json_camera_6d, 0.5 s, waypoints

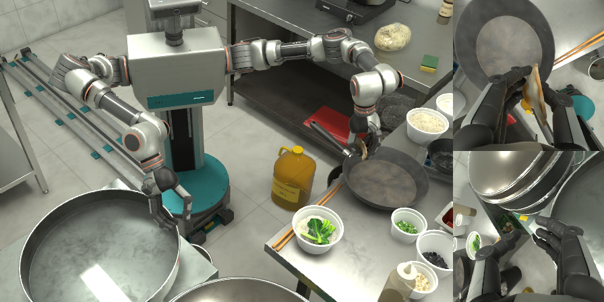R -127 180 1185, 40 91 11, -90 37 24, 24, tips 0 -22 145, 23 20 147, 0 20 147, -23 20 147. L 437 0 1440, 14 81 57, -98 20 -3, 4, tips 0 10 145, 23 -2 146, 0 -11 148, -23 -4 146. Base. Camera 1139, 0 -72 -69
{"right": {"position": [-0.127, 0.180, 1.185], "rotation": [-0.174, 0.193, -0.966, -0.898, 0.372, 0.236], "gripper": 0.024, "thumb": [0.000, -0.022, 0.145], "index": [0.023, 0.020, 0.147], "middle": [0.000, 0.020, 0.147], "ring": [-0.023, 0.020, 0.147]}, "left": {"position": [0.437, 0.000, 1.440], "rotation": [0.140, 0.555, -0.820, -0.980, 0.198, -0.033], "gripper": 0.004, "thumb": [0.000, 0.010, 0.145], "index": [0.023, -0.002, 0.146], "middle": [0.000, -0.011, 0.148], "ring": [-0.023, -0.004, 0.146]}, "base": [0.000, 0.000, 0.000]}

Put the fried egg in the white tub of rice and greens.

{"right": {"position": [-0.127, 0.179, 1.185], "rotation": [-0.172, 0.193, -0.966, -0.898, 0.371, 0.234], "gripper": 0.024, "thumb": [0.000, -0.022, 0.145], "index": [0.023, 0.020, 0.147], "middle": [0.000, 0.020, 0.147], "ring": [-0.023, 0.020, 0.147]}, "left": {"position": [0.390, 0.037, 1.401], "rotation": [0.134, 0.551, -0.823, -0.981, 0.193, -0.030], "gripper": 0.000, "thumb": [0.000, 0.005, 0.143], "index": [0.023, -0.001, 0.147], "middle": [0.000, -0.005, 0.146], "ring": [-0.023, -0.003, 0.146]}, "base": [0.000, 0.000, 0.082]}
